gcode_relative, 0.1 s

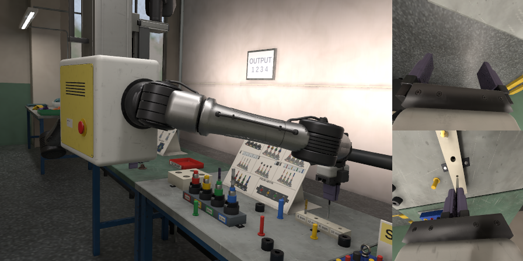R 603 -378 125, 1 0 -100, 99 -17 1, 5. L 256 369 118, 0 0 -100, 0 -100 0, 94. Base. Camera -395 -918 458, 62 78 -13, 78 -62 4

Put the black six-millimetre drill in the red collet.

T1 G91 G1 X-1.2 Y3.6 Z19.7 A0.2 B0.3 C0.0 S0.0
